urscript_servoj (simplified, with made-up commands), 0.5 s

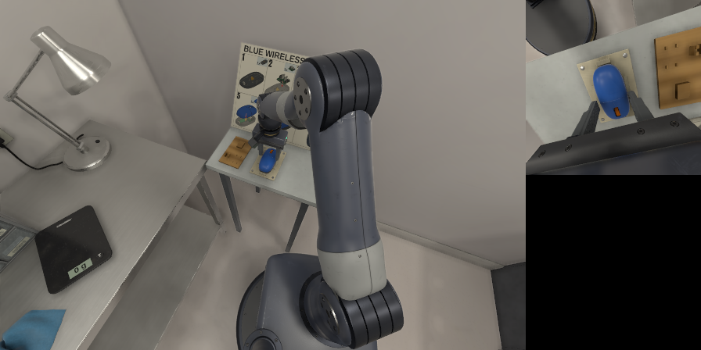R joints -27 48 78 0 54 -141, 509 233 897, 0 0 -100, 19 98 0, 54. Torso joints 521. Base. Camera 10 167 1533, 53 10 -84, 18 -98 0
servoj([-0.4790, 0.8388, 1.3563, -0.0033, 0.9486, -2.4675])
rq_move(129)
set_torso([0.521])
set_base([0.000, 0.000, 0.0000])

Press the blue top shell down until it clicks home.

servoj([-0.4780, 0.8206, 1.3476, -0.0069, 0.9691, -2.4662])
rq_move(254)
